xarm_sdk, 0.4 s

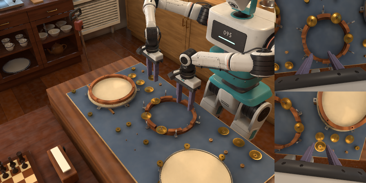R 414 -233 89, -1 0 -100, -2 -100 0, 49. L 422 40 89, 1 -1 -100, 7 -100 1, 64. Base. Camera 1104 763 953, -40 -67 -62, -84 54 -5
right.set_servo_cartesian([414.5, -232.6, 88.9, 179.7, 0.5, -1.0])
right.set_gripper_position(325)
left.set_servo_cartesian([422.5, 39.6, 89.1, 179.5, -0.4, 3.8])
left.set_gripper_position(424)
base.move(0.0, 0.0, 0.0)

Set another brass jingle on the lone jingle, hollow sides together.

right.set_servo_cartesian([447.0, -175.8, 88.1, 179.9, 0.1, 0.6])
right.set_gripper_position(285)
left.set_servo_cartesian([388.8, 129.8, 88.7, 179.9, 0.0, 5.4])
